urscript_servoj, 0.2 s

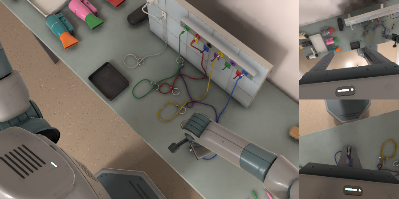R joints 87 20 -112 120 -105 72 119, 447 -40 18, 0 0 -100, 28 96 0, 16. L joints -18 136 33 81 133 -102 17, 518 453 555, 0 0 -100, 0 -100 0, 128. Torso joints 708. Base. Camera 220 -206 1185, 18 33 -93, 77 -63 -7
servoj([1.5189, 0.3545, -1.9480, 2.0974, -1.8275, 1.2535, 2.0764]) # right
rq_move(224) # right
servoj([-0.3124, 2.3819, 0.5838, 1.4061, 2.3179, -1.7873, 0.2925]) # left
rq_move(0) # left
set_torso([0.708])
set_base([0.000, 0.000, 0.0000])

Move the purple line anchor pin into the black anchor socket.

servoj([1.5086, 0.3533, -1.9533, 2.0895, -1.8400, 1.2488, 2.0740]) # right
set_base([0.000, 0.000, -0.0002])
